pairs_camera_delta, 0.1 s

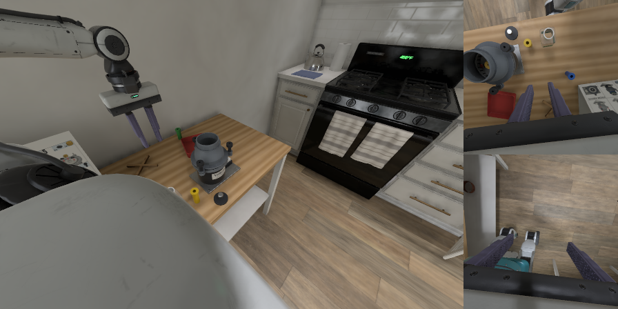R 315 192 100, 0 74 67, 71 47 -52, 128. L -262 -47 508, 2 74 67, -70 49 -52, 35. Base. Head 45 42. Camera 565, 0 -74 -67

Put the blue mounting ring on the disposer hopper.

R: position x=+0 y=+0 z=+0 | L: position x=-19 y=-1 z=+2 rotation rx=+0.0 ry=-0.4 rz=+0.5 | base forward=+0 left=+0 turn_left=+0.0
